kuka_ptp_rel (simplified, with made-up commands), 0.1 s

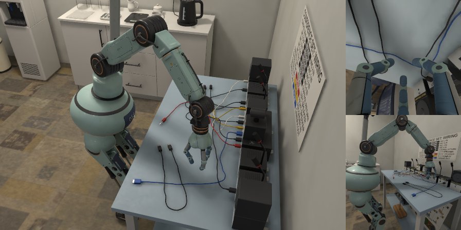R joints 28 39 90 -7 37 -19, 489 -308 101, 5 -18 -98, 100 -6 6, 46, tips 0 -31 146, 27 15 147, -27 16 147. Torso joints 286. Base. Camera 596 -1158 1027, -20 76 -62, 97 25 0

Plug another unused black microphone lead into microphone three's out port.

PTP_REL {A1 0.77, A2 0.97, A3 -1.38, A4 1.73, A5 4.17, A6 -6.01}
GRIP(46.1)
